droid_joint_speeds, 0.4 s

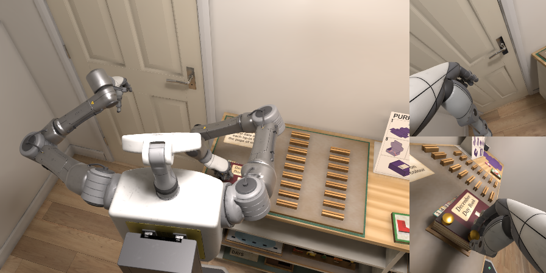R joints 78 24 -100 93 -99 99 6, 446 -90 92, 0 0 -100, -13 -99 0, 16, tips 16 34 134, 26 68 136, 7 65 133, -11 47 60. L joints 39 68 -19 131 60 -94 55, 585 337 397, 0 0 -100, -100 0 0, 104, tips 9 10 133, 25 -112 135, 7 -113 135, -11 -113 131. Torso joints 823. Base. Camera -467 -243 1523, 61 14 -78, 15 -99 -6

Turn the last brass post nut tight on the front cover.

[-0.33, 0.21, 0.37, -0.40, 0.67, -0.14, 1.18, 0.99, -0.002, -0.001, 0.000, 0.000, 0.000, 0.000, 0.000, 0.000, 0.000, 0.000, 0.000, 0.000, -0.01, 0.00, 0.01, 0.00, 0.00, 0.00, 0.00, 0.00, 0.000, 0.000, 0.000, 0.000, 0.000, 0.000, 0.000, 0.000, 0.000, 0.000, 0.000, 0.000, 0.000, 0.000, 0.000, 0.000]
